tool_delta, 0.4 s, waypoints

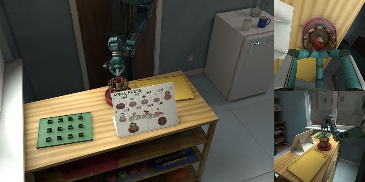R -140 1136 1473, 0 100 0, -14 0 99, 0, tips 0 -9 137, 7 4 137, -6 4 138. Base. Camera 1344, 0 65 76, 100 1 0

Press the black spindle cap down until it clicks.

R500501519500500500501t500503498i495497497m506497496 B500500500
